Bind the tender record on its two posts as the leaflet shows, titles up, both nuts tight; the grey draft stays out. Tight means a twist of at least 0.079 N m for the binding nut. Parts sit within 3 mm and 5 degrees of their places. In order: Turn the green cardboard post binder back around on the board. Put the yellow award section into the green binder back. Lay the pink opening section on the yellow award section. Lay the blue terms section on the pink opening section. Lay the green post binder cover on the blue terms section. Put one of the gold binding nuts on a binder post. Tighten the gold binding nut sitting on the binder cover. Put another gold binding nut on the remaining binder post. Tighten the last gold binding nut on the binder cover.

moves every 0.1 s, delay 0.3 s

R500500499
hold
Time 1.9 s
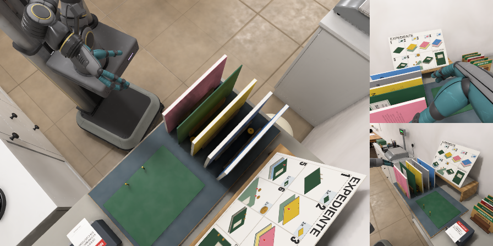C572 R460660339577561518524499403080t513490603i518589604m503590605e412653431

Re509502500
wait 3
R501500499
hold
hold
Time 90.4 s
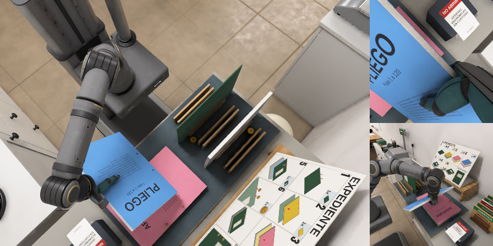C572 R449705271560562551454579459007t512528603i520548605m506549605e446658337

R501514503505529487500
R502514503504529487500
R502514504503529486500t502514495m499491495
R503514504502530486500
R504514504500530486500
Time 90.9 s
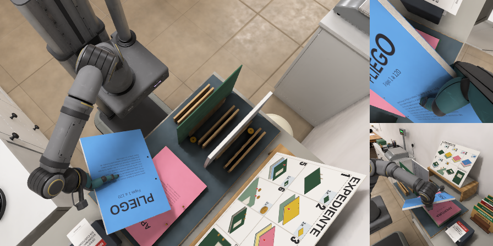C572 R447710272584546528457589484007t512529603i520548605m506549605e444656340

R507514502499530486500
R511515500499530487500
R518515496498530488500
R526515492497530489500
R534514488496530490500
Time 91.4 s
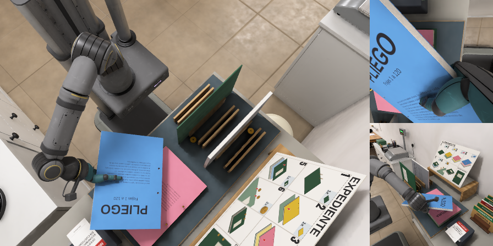C572 R450716272596528490472596501007t513529603i520548606m506549604e441650348

R539514486496530491500
R539515488496529492500
R535515491496527493500
R528515497497523495500
R521513501497518496500t502513496i497488495
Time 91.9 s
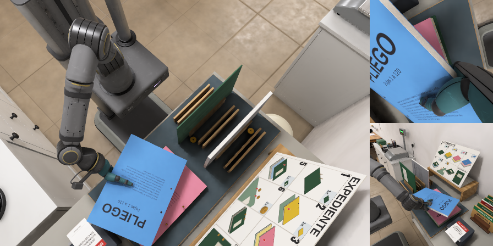C572 R459721268589515457486599505007t513529603i520548606m506549604e441647354

R513510503498513497500
R508507504499508498500
R504504503499505499500
hold
hold
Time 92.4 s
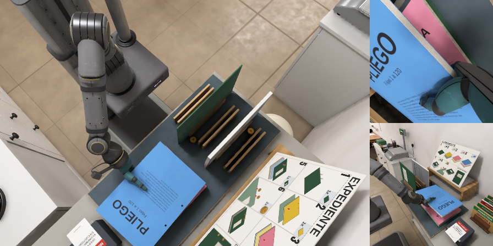C572 R469726266573507432495600504007t513529604i520548606m506549604e442646359

hold
hold
hold
hold
hold
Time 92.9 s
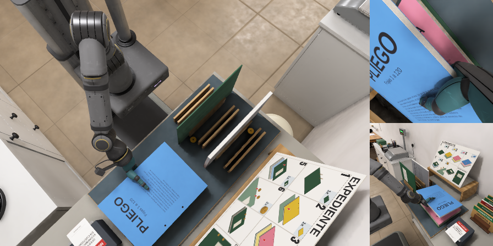C572 R470727267571507430495600504007t513529604i520548606m506549604e441646359

R501498500499500499500
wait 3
R500498500500500499500
hold
hold
R500501499499500498500
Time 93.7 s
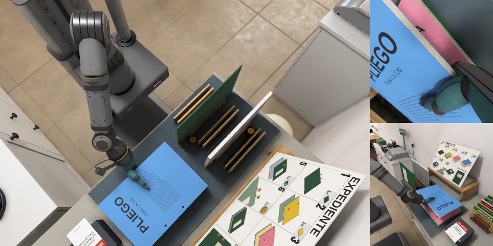C572 R470727267571506430495600504007t513529604i520548606m506549604e441646359

R500504499
R500508499499499497500
R500510500
R500510500
R500508500499500499500
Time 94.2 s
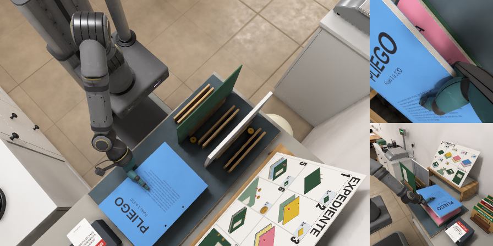C572 R470728266571505430497600504007t513529604i520548606m506549604e442646359

R500506500t501513495
R500506500
R500505500
R500505500
hold
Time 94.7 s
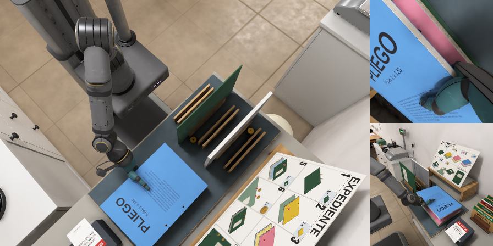C572 R470732266571504430498600503007t513529604i520548606m506549604e444648356

hold
R500500500
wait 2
R500498500502500501500
R500496500504500503500
R500496501506500505500
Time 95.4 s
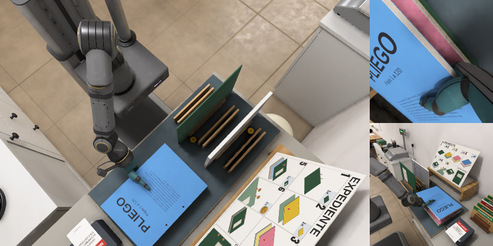C572 R470733267571504430498600503007t513529603i520548606m506548604e446648354

R500496500506500506500
hold
hold
hold
hold
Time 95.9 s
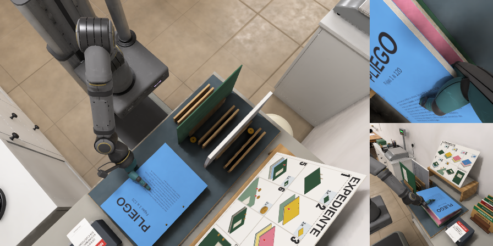C572 R470733267571512430493599509007t513528604i519548605m506548604e445648356

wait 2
R498500501501499502500t500507498i499494498m499496498
R496500502t501500500i500499500m500499500
R494500505t500499500i500501500m500501500
R492500507501500502500t500499500i500501500m500502500
R490500510502500502500t500499500i500501499m500501499
R489499511502500502500
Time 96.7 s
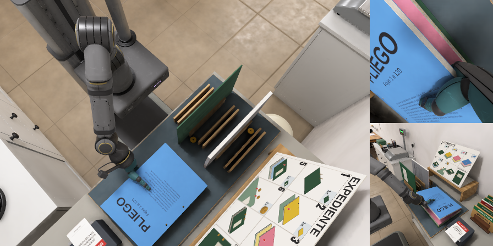C572 R470733267571514431491599510008t513527604i520548606m506548604e444647356

R489500511504500503500t500501500i499497499
R490501511505500505500t500501500i499496499m500496498
R490502510508500508500
R490503509510500510500i499495499m500495498
R490503508511499511500
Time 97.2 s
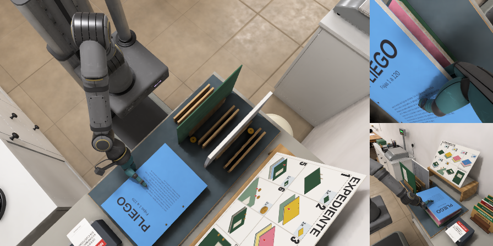C572 R466733270571517431488599512014t513526604i520553606m506553605e442646359

R491504508511499511500i499495499
R490505509510500510500i499496498m499496498
R489506510509500509500
R488505511507500508500
R488505512506500507500i500497499
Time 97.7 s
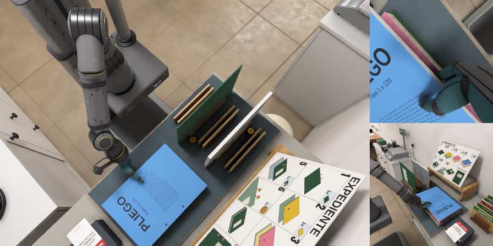C572 R463735274568533434477595523011t513527604i519550606m507551604e440645361

R488504511505500505500
R489504511504500504500t500502499
R489504511
R489503511t500503499i500498500
R492502509m500498499
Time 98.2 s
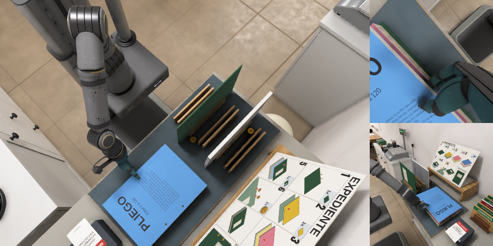C572 R458738278564545438467589532011t513525604i519549605m506550604e440645362

Rt500501500i501503500m500502501
Rt500499501i501505500m500504502
Rt500498501m500504502
Ri500503501
Rm500502501
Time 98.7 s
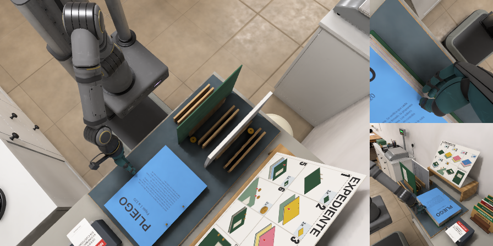C572 R455739281563548439466588533008t513528603i519548605m506548603e437644364

R500500499
hold
R499498500t500496500i500503500m500504500
R498495501
R497488503500497501500
R496479504501492502500
R495470505501484504500
